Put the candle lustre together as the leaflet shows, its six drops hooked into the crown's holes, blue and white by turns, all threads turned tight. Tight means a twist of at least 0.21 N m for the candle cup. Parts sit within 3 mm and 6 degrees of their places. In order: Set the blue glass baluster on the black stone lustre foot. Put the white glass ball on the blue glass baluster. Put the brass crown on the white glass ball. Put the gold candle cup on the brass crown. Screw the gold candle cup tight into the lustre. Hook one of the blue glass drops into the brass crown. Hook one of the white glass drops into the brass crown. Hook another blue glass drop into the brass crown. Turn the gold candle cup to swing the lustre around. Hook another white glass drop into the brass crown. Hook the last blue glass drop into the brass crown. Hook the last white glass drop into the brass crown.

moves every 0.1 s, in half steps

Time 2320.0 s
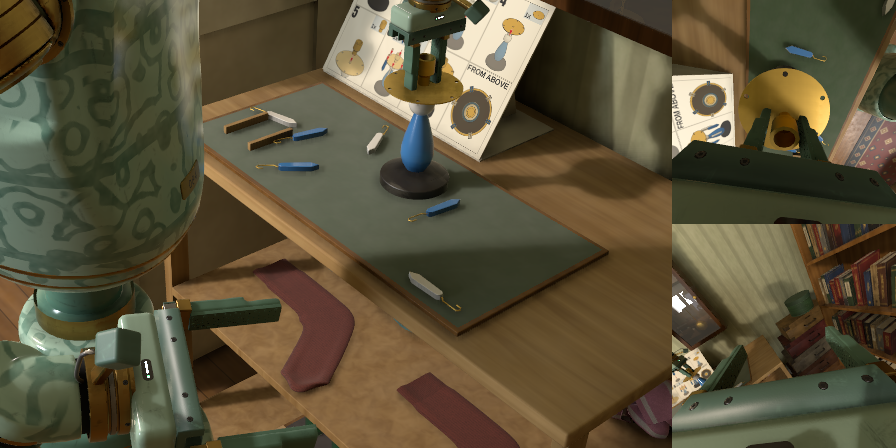C535 R498645409595507531529525408110e376632409 L537689621500600499420500440044e491582642

L500500502
L500500502
hold
L500500500500500500460
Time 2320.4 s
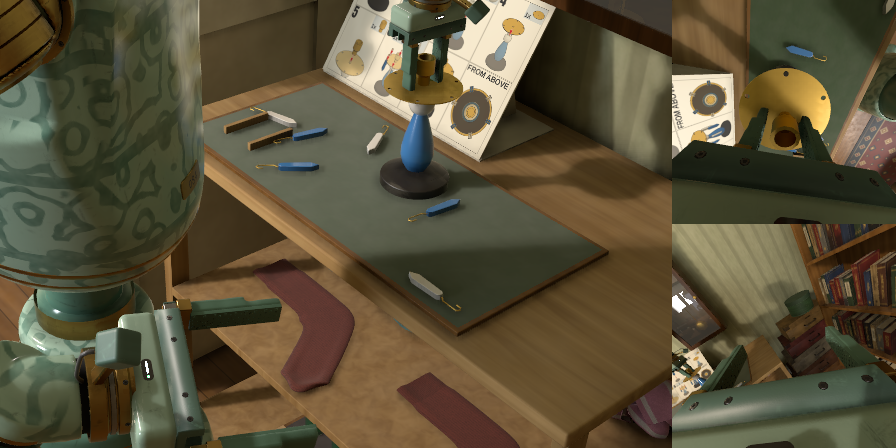C535 R498645409595507531529525408110e376632409 L537689622500600499420500440044e491582642

L500500500500500500460
L500500500500500500460
L500500500500500500490
L500500500500500500490
L500500500500500500490
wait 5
L500502500
hold
hold
L500502500500500500515
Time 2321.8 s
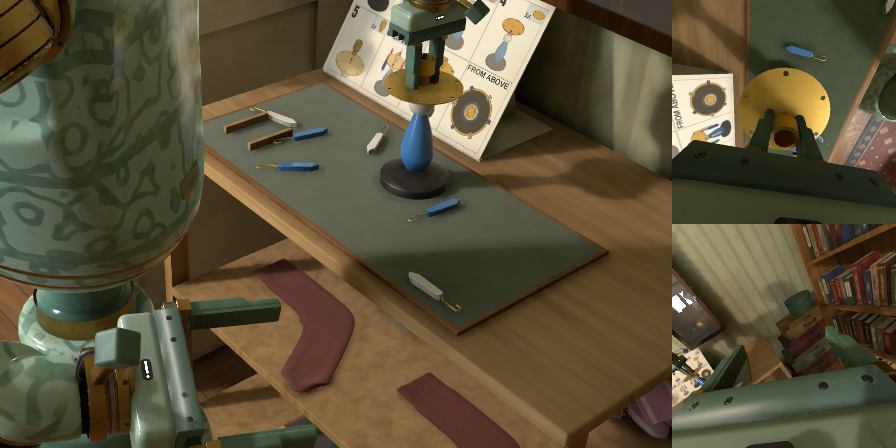C535 R498645409595507531529525408110e376632409 L537689621500600499420500440029e491582642

hold
L500500500
hold
hold
L498500500500500500460
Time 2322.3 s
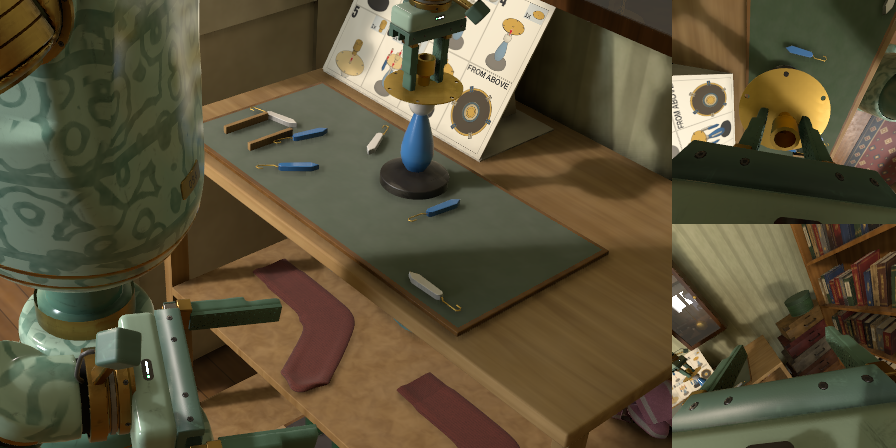C535 R498645409595507531529525408110e376632409 L537689621500600499420500440044e491582642

L498500500500500500460
L500500500498500500464
hold
hold
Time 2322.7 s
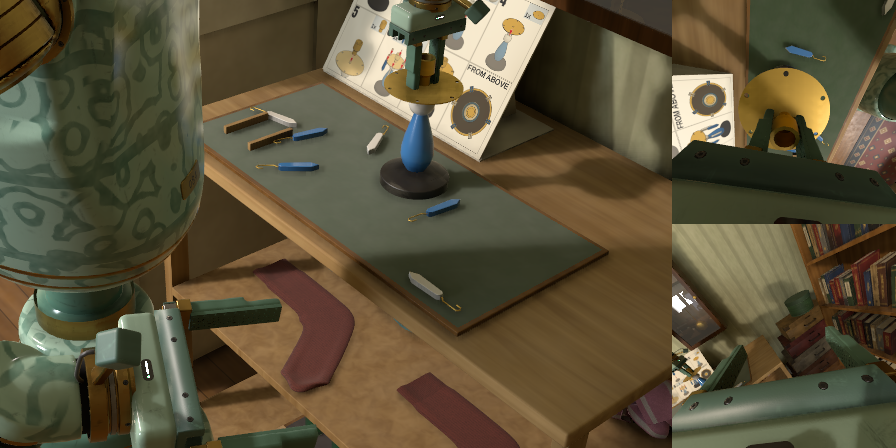C535 R498645409595507531529525408110e376632409 L537689621500600499420500440029e491582642

L500500500500500500500
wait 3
L500502500
hold
hold
L500502500500500500515
hold
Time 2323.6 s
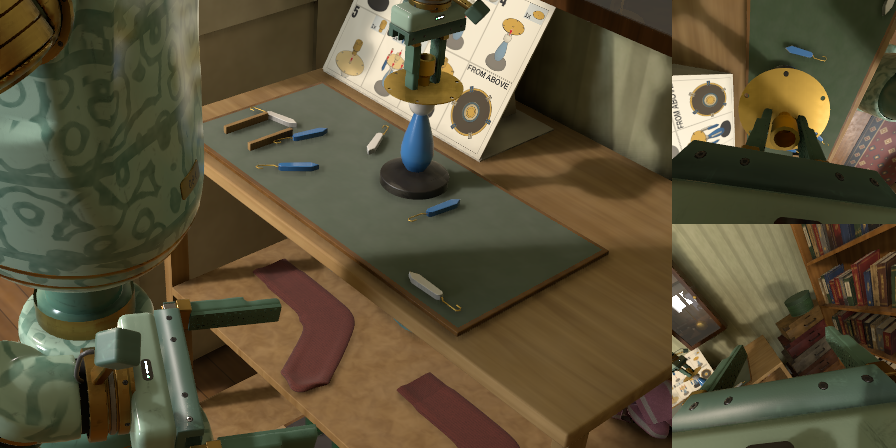C535 R498645409595507531529525408110e376632409 L537689621500600499420500440043e491582642

L498500500
hold
hold
hold
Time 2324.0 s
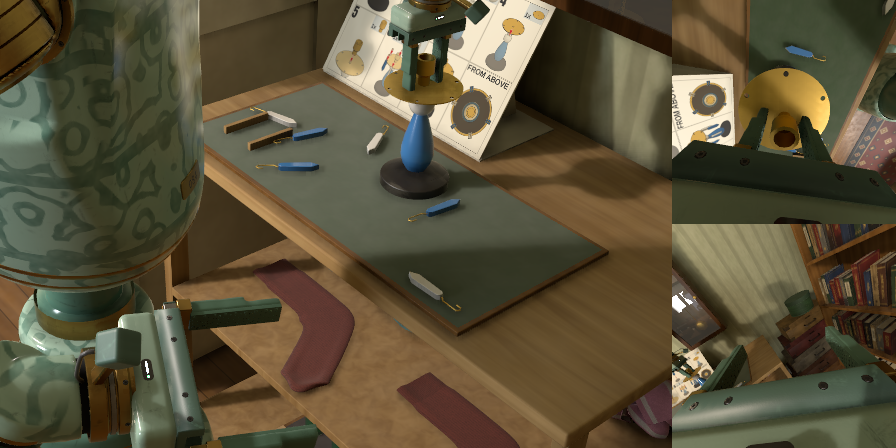C535 R498645409595507531529525408110e376632409 L537689621500600499420500440044e491582642

L500500500500500500460
L500500500500500500460
L500500500500500500470
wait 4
L500502500
hold
hold
